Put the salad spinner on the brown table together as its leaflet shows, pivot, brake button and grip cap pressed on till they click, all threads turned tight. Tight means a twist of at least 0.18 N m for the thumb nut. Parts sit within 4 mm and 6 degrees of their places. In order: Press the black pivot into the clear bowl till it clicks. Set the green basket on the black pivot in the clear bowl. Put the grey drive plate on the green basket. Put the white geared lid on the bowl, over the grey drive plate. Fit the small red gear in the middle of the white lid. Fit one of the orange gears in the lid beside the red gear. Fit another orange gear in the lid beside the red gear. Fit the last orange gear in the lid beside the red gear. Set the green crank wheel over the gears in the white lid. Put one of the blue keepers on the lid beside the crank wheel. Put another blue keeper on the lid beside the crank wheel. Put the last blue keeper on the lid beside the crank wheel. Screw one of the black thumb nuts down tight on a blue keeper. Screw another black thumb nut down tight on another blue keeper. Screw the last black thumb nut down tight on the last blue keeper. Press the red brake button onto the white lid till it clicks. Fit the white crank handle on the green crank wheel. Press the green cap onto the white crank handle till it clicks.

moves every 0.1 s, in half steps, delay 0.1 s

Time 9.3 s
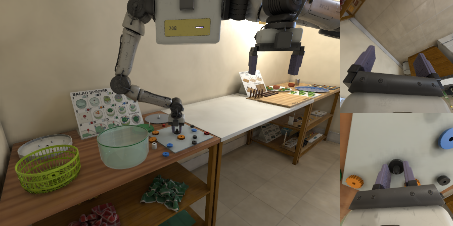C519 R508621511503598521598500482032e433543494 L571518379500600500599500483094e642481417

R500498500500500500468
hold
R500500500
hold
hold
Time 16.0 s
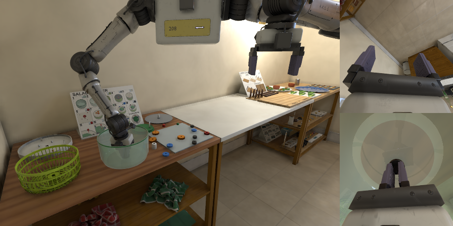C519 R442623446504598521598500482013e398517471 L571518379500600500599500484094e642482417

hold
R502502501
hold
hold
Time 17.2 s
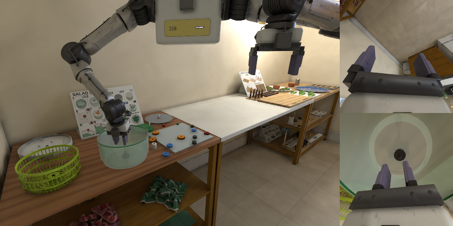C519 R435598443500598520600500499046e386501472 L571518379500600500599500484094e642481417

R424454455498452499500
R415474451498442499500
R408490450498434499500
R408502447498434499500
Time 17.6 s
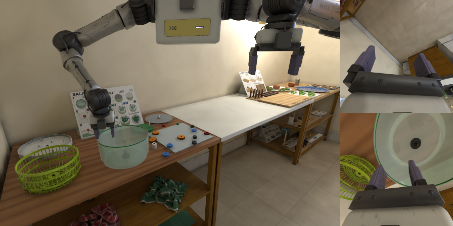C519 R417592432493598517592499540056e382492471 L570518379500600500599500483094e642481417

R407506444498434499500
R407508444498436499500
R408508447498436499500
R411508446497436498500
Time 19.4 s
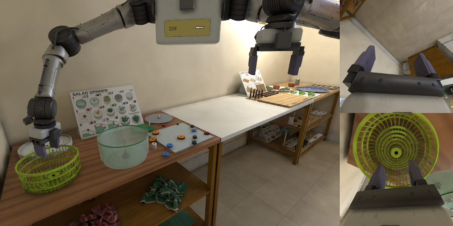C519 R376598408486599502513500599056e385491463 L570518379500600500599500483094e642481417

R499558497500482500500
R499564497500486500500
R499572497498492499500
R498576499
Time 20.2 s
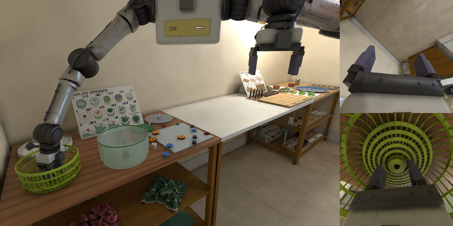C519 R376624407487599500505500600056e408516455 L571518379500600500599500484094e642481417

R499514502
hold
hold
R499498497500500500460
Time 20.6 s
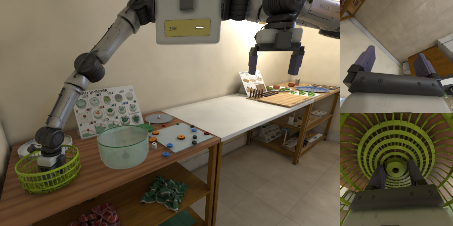C519 R376625408487599500505500600056e411518454 L570518379500600500599500483094e642482417

R499500497500500500460
R500500500500500500460
hold
R499500502502500501460
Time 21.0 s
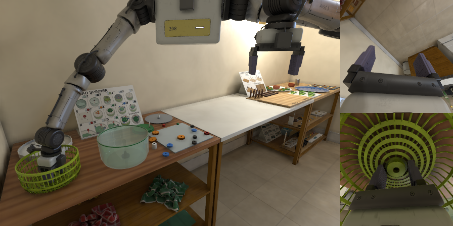C519 R376625408487599500505500600041e411518454 L570518379500600500599500483094e642481417

R501500498500500500460
R501500498500500500490
R500500500500500500490
R500500500500500500490
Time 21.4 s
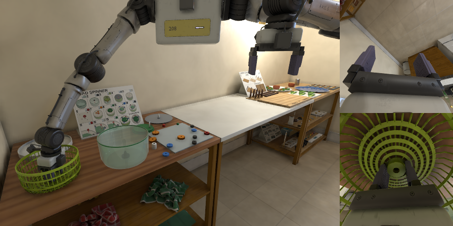C519 R376625407487599500504500600041e412518453 L571518379500600500599500484094e642482417

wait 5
R499478497
R499452497e418436517
R493422500e402410523
R498404503e406402528
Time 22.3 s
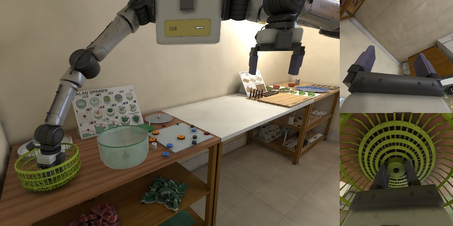C519 R376616407486599500504500600041e398507456 L570518379500600500599500483094e642481417

R501394506
R504394505
R526410515
R553434532
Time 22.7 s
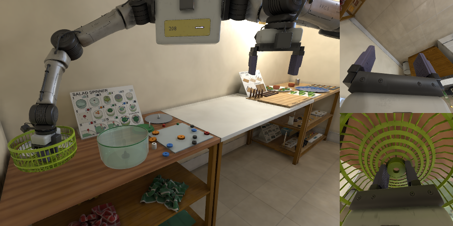C519 R377596408486599500504501600041e383489464 L570518379500600500599500483094e642481417

R577466547
R589488554
R594498554
R594500554e498502511
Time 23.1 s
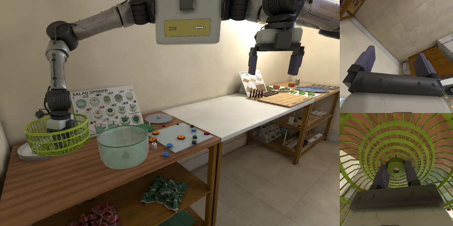C519 R396590419486599500504500600041e379485471 L571518379500600500599500484094e642481417

R591500555e501506506
R592500553e503512502
R593500556
R591500555
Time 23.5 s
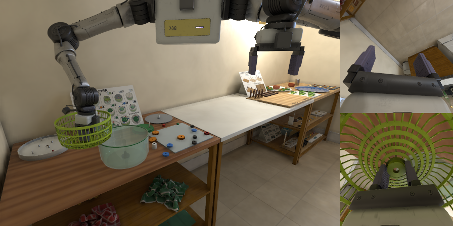C519 R416590431486599500504500600041e380488472 L571518379500600500599500484094e642482417

R592500553
R590500552
R579500547
R565500540
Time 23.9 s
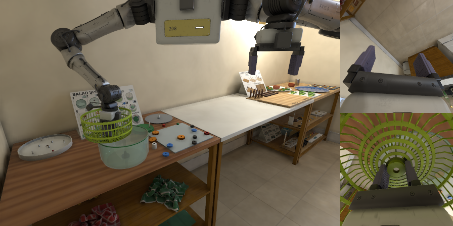C519 R433590441487599500505500600041e383494471 L571518379500600500599500484094e642481417

R547500527
R530500516
R513500506
R503498502
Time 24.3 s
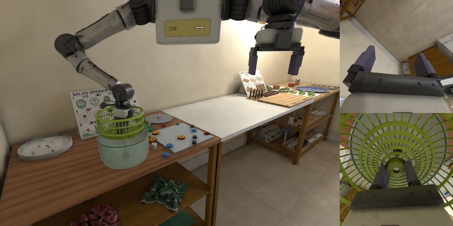C519 R442590447487599501504500600041e385498470 L571518379500600500599500484094e642481417

hold
hold
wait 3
R500522500499500502500
R501546498
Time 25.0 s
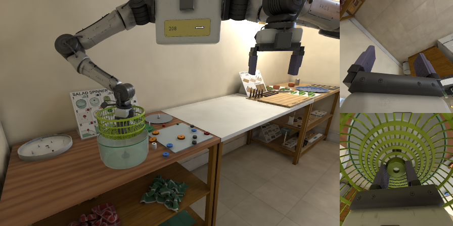C519 R442592447486599500505500600041e386499470 L570518379500600500599500484094e642481417

R503568499e526532486
R500580500
R500578500
R500568500
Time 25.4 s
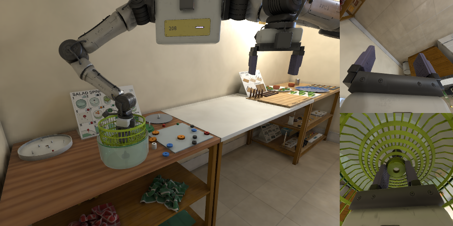C519 R443608447486599500505500600041e392507467 L571518379500600500599500484094e642481417

R500552500
R500538500
R500532500
R500532500
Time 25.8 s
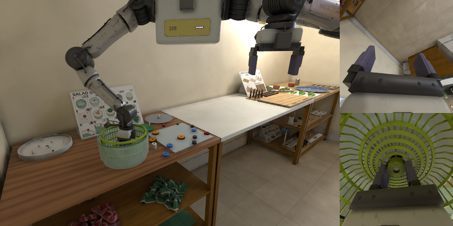C519 R443618447486599500504500600041e397513467 L571518379500600500599500483094e642481417

R498526499
R500520500
R500512500
hold
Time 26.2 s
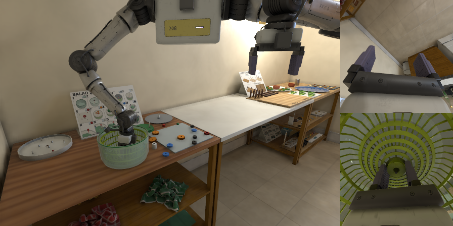C519 R443622446486599500504500600041e399515467 L570518379500600500599500483094e642481417

hold
R500504500500500500511
hold
hold
hold
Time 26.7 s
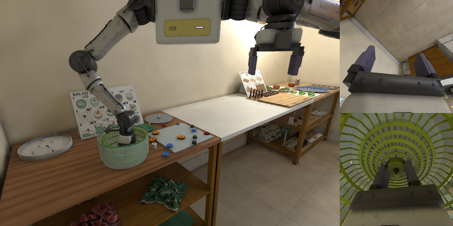C519 R443622446486599500504500600051e399515467 L571518379500600500599500484094e642481417

hold
hold
hold
hold
R499476502
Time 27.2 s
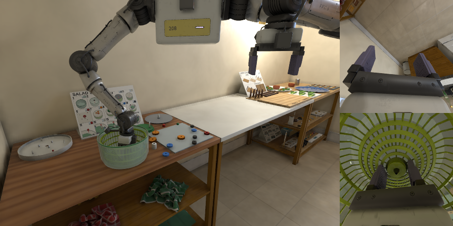C519 R443622446486599500504500600052e399515467 L571518379500600500599500484094e642481417

R501446503500500500478e472470498
R501418506e460454502
R504402512
R507398532
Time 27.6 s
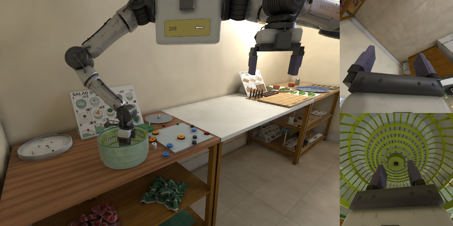C519 R443609447486599500504500600046e391506468 L571518379500600500599500483094e642481417

R513406552
R520430577499500497500
R525458595501500496500
R529484607e493510542
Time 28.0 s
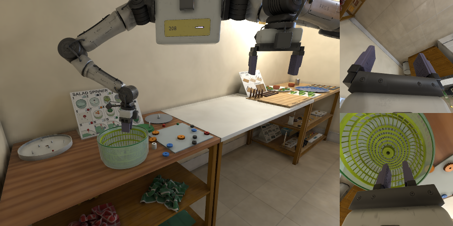C519 R446592460487599500504501600030e385501477 L570518379500600500599500483094e642481417

R529500610499500497500e503520538
R529510610501500496500
R527512610
R528512611499500497500
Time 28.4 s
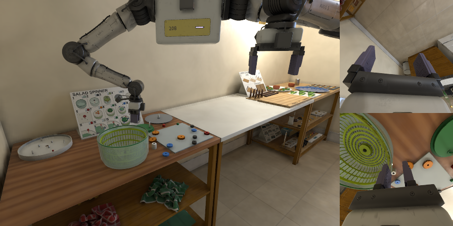C519 R453592487490599500504500600030e386506486 L570518379500600500599500483094e642481417

R529512610501500496500
R528514608501500496500e520532542
R528514608e522534542
R528512608499500497500e524534546
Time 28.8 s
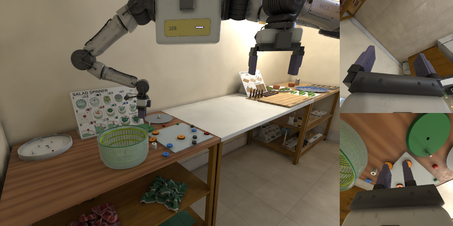C519 R459595510492600500504500600030e390514496 L571518379500600500599500484094e642481417

R528512608501500496500
R528512608501500496500
R528512608
R528512608499500497500e537530549
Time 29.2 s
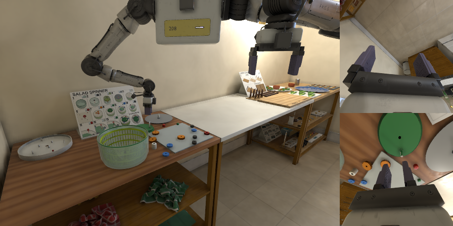C519 R465598534495600500505500600030e396520508 L571518379500600500599500484094e642481417

R528512608501500496500e539528553
R529514607501500496500e535516572
R527514610
R525518609499500497500
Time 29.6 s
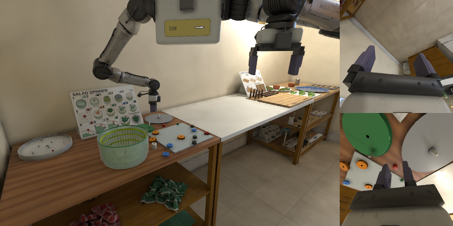C519 R470600555497600500505500600030e405525522 L571518379500600500599500483094e642481417

R526524600501500496500
R523532586
R517538567501500498500e549520531
R511534541
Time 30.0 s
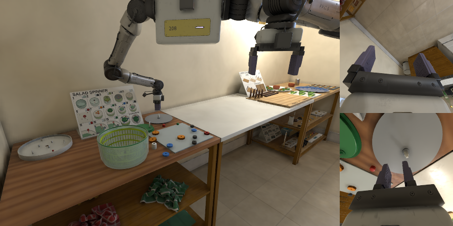C519 R475606575499600500505500600030e416529532 L571518379500600500599500483094e642481417

R504524519
R500514507
hold
hold
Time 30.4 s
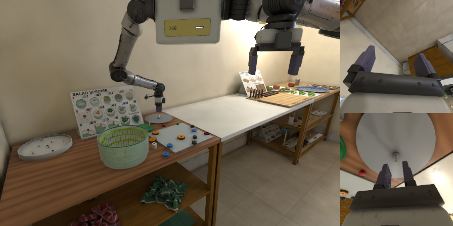C519 R476611580500600500505500600030e419530533 L571518379500600500599500484094e642481417

hold
hold
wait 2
R496508499500492500500
R494516498500484500500
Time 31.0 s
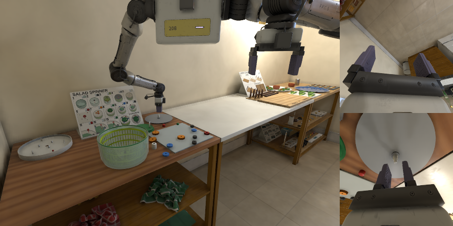C519 R476611580500600500502500600030e419530533 L571518379500600500599500483094e642481417

R492522497500480500500
R494528498500482500500
R496534499500490500500
R498536499
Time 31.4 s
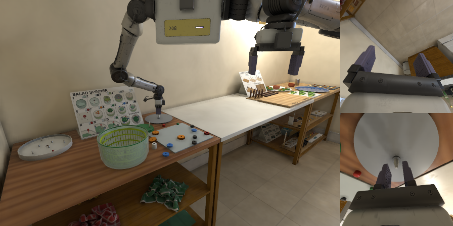C519 R475616579500600500491500600030e421532532 L571518379500600500599500484094e642481417

R500530500
R500520500
R500510500
hold
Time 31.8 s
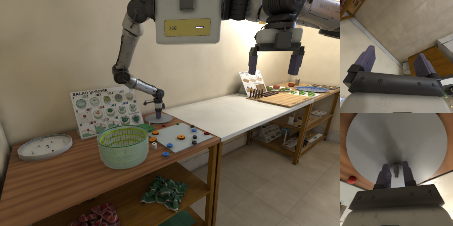C519 R475622579500600500490500600030e424533532 L571518379500600500599500483094e642481417

hold
R500500500501500498470
hold
hold
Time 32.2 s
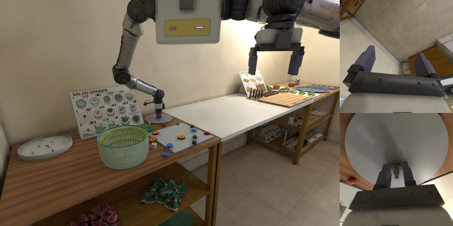C519 R475622579500600500490500600030e423533532 L571518379500600500599500484094e642481417

hold
hold
hold
hold
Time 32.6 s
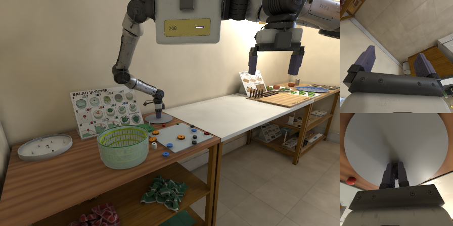C519 R475622579500600500490500600011e423533532 L571518379500600500599500483094e642481417

hold
R500476500e489498495
R500446500e472488498
R497418498e453466516
R496402495e445456520
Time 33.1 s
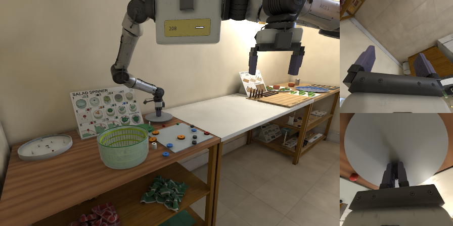C519 R475612579500600501490499600011e417530532 L571518379500600500599500484094e642481417

R495394489e449460511
R496394481e452464503
R493398471e453464497
R489406459e454466490
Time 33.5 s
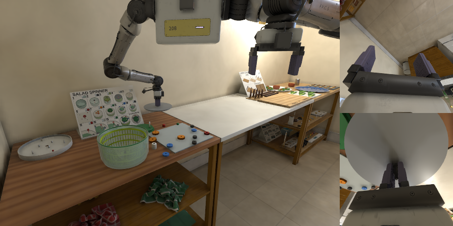C519 R474589575500600501490499600011e406521533 L571518379500600500599500483094e642481417

R484430431e452468475
R478460408497500501500e451470459
R474484395e453472451
R473498394e458476447
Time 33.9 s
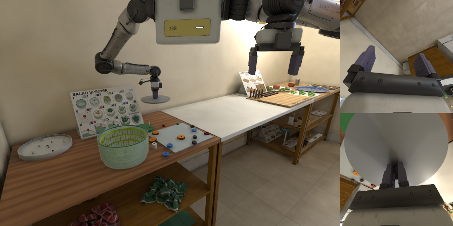C519 R470579560500600500490500600011e396515525 L571518379500600500599500484094e642481417

R474504393
R474506393
R474508395
R474508395
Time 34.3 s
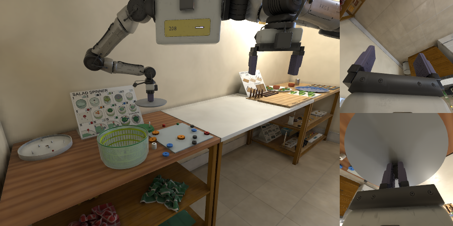C519 R463580534500600500490500600011e388509515 L571518379500600500599500484094e642481417

R474508393e476474447
R474508393e477476445
R476506394
R474506395
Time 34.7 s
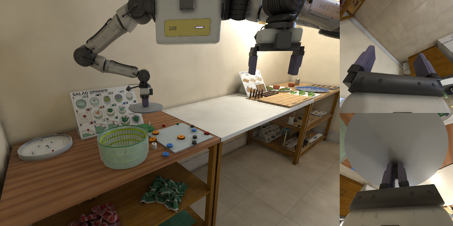C519 R458582511500600500490500600011e383504504 L571518379500600500599500483094e642482417

R473506394
R474508393
R474508393
R474508395e494480452
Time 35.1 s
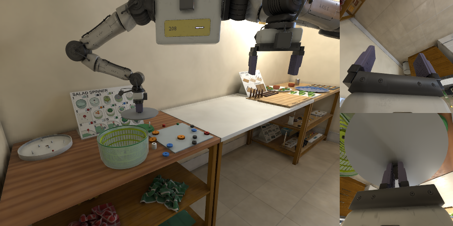C519 R452584488500600500490500600011e380499495 L571518379500600500599500483094e642481417

R473506394
R474506393
R474508395
R475506398
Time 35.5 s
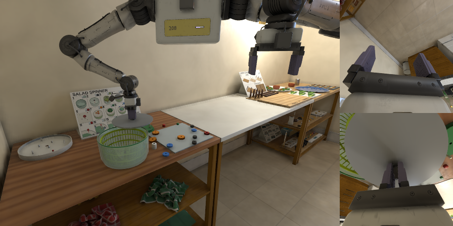C519 R447585465500600500490500600011e380496485 L571518379500600500599500483094e642481417

R477504409
R481504424
R487504448
R493502468
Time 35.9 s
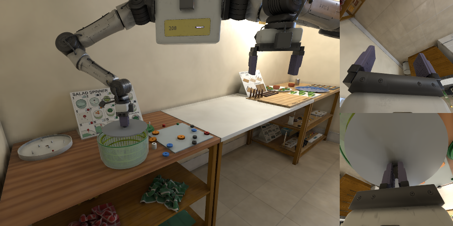C519 R443586448500600500490500600011e381495478 L571518379500600500599500483094e642481417

R496500485
hold
hold
hold
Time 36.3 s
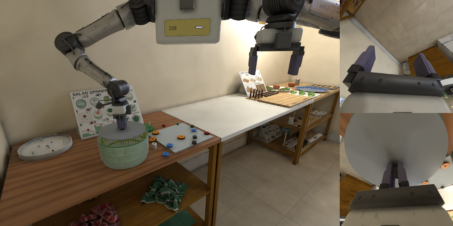C519 R442587446500600499490501600011e381495477 L571518379500600500599500483094e642481417

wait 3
R502512501
R502522501502500501500
R502526501e509510487
R500524500
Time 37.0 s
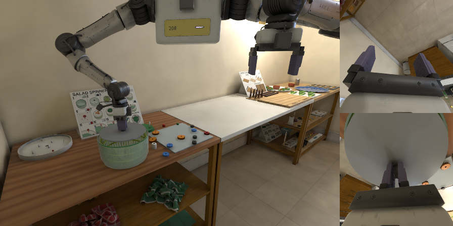C519 R443591447500600500490500600011e383497476 L571518379500600500599500484094e642481417

R498522499
R501520503
R500518500
R500516500
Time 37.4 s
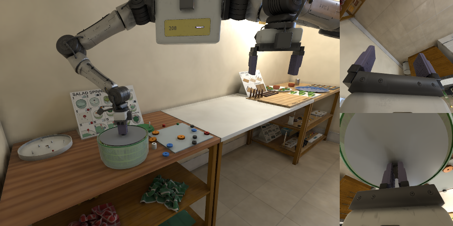C519 R443595447500600500490500600011e384499475 L571518379500600500599500484094e642481417

hold
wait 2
R500502500500500500513
hold
hold
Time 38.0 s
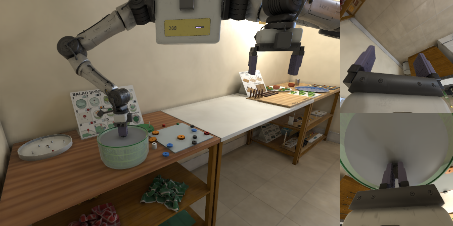C519 R442596447500600500490500600011e385500475 L570518379500600500599500483094e642481417

hold
hold
hold
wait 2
R500476500
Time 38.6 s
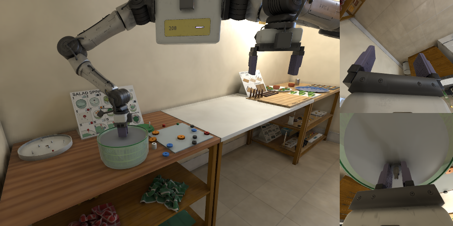C519 R442596447500600500490500600024e385500475 L571518379500600500599500483094e642481417

R499452502
R482434505500506500500
R464434510500516500500
R436466519500534500500
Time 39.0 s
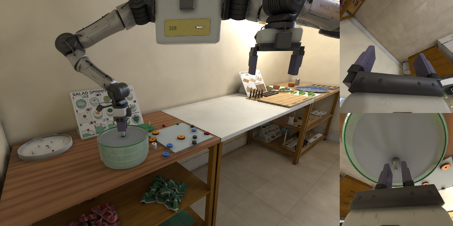C519 R439584448500600500496500600024e379492480 L571518379500600500599500484094e642481417

R415506529500548500500
R405526532500552500500
R404530531500552500500
R402530530500552500500
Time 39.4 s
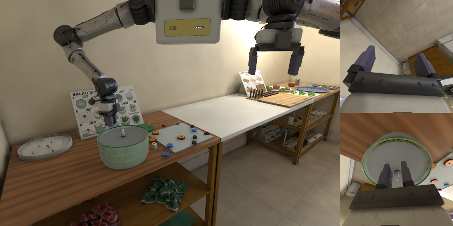C519 R420587454500600500532500595024e374484492 L571518379500600500599500484094e642481417

R404532531500552500500
R404534531500552500500
R408534529500550500500
R408536529500550500500
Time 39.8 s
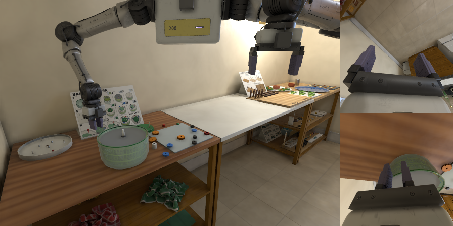C519 R399595461500600500566500575024e373481498 L571518379500600500599500484094e642481417

R406538531500550500500
R406538531502550501500e501506498
R409538530502548501500e503512492
R410536526499548502500
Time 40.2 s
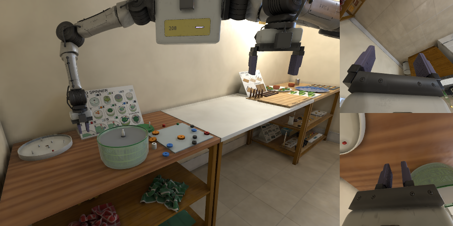C519 R379603467500600501589499546024e373482499 L571518379500600500599500484094e642481417

R410536528499548502500
R420532528500542500500
R436526519500534500500
R457518514499524502500
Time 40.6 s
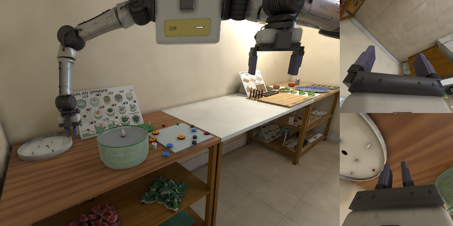C519 R363609472500600500598500518024e375487498 L571518379500600500599500484094e642481417

R474512509500514500500
R487506505500508500500
hold
hold
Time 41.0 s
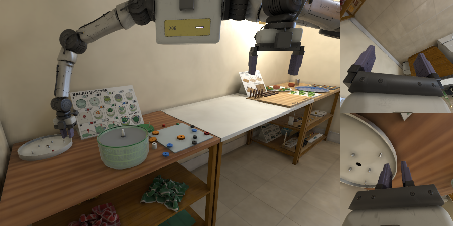C519 R358611474500600500600500508024e376489498 L571518379500600500599500483094e642481417

hold
hold
hold
hold
R501518498
